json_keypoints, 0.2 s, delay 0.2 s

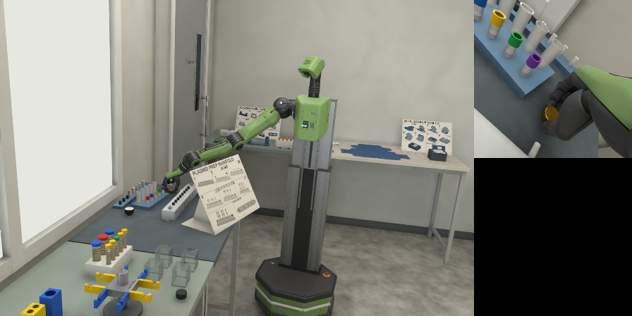R 493 -664 18, -7 -9 -99, 34 -94 6, 21, tips 15 28 124, 23 65 125, 6 64 125, -10 40 60. Base. Camera 2477 378 803, -92 -31 -25, -33 94 6
{"arm": {"points": [501.4, -653.7, 136.8, 486.3, -644.7, 16.3, 500.4, -683.2, 18.7], "thumb": [15.0, 28.3, 123.8], "index": [23.5, 64.5, 125.4], "middle": [6.0, 64.2, 124.7], "ring": [-10.2, 40.2, 60.2]}, "base": [0.0, 0.0, 0.000]}

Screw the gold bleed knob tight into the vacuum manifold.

{"arm": {"points": [510.6, -645.9, 188.0, 498.3, -642.7, 68.0, 505.3, -668.2, 69.5], "thumb": [16.2, 41.7, 120.5], "index": [22.4, 56.9, 123.4], "middle": [5.9, 58.6, 122.5], "ring": [-10.3, 41.4, 56.6]}}
